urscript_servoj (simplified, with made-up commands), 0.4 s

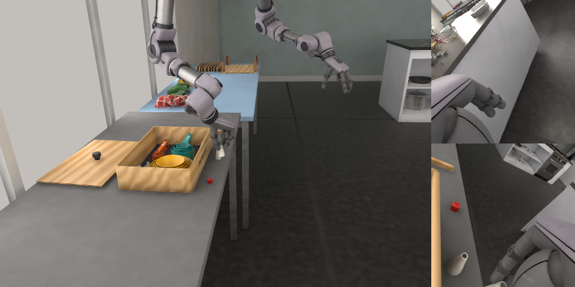R joints -19 4 95 42 -79 -99, 226 -194 80, 0 0 -100, -1 100 0, 6, tips 15 35 125, 21 56 126, 5 56 125, -11 40 62, -27 38 56. L joints -30 31 112 17 -43 16, 331 400 211, 0 0 -100, -100 0 0, 96, tips 15 10 123, 26 -104 125, 5 -104 125, -11 -40 66, -27 -38 59. Torso joints 789. Base. Camera 1106 -953 573, -71 59 -38, 65 76 -4
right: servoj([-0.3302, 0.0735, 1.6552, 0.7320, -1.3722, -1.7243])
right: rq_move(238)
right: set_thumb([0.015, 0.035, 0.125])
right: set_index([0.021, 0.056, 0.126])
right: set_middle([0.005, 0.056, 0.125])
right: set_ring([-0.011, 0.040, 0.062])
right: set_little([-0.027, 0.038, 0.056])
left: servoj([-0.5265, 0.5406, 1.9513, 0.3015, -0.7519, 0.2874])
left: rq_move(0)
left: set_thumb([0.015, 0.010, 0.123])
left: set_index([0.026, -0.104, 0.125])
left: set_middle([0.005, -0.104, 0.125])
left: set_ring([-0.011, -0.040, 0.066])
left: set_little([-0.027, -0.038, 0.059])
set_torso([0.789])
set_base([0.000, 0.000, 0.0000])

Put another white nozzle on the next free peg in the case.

right: servoj([-0.4582, 0.2510, 1.9525, 0.8754, -1.4909, -1.6116])
right: rq_move(255)
right: set_thumb([0.016, 0.042, 0.123])
right: set_index([0.021, 0.050, 0.124])
right: set_middle([0.005, 0.054, 0.124])
right: set_ring([-0.011, 0.041, 0.060])
right: set_little([-0.027, 0.038, 0.055])
left: servoj([-0.5263, 0.5392, 1.9515, 0.3000, -0.7523, 0.2870])
left: set_thumb([0.015, 0.011, 0.123])
left: set_index([0.025, -0.104, 0.125])
left: set_middle([0.005, -0.103, 0.125])
set_base([0.000, 0.000, -0.0002])
